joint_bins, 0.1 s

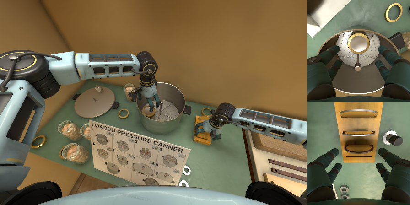R joints 60 71 -94 116 -114 67 -23, 368 -292 68, 0 0 -100, -28 -96 0, 79, tips 19 -48 131, 19 47 131, -19 47 131, -19 -47 131. L joints 97 19 -104 89 -83 79 107, 472 27 229, 0 1 -100, 79 61 0, 77, tips 19 47 131, 19 -47 131, -19 -46 131, -19 47 131. Torso joints 752. Base. Head 0 53. Camera 128 -2 683, 60 0 -80, 0 -100 0

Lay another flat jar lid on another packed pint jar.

127 127 128 127 127 127 128 182 128 128 128 128 128 128 128 128 128 128 128 128 128 128 128 128 128 128 128 178 128 128 128 128 128 128 128 128 128 128 128 128 128 128 128 128 128 128
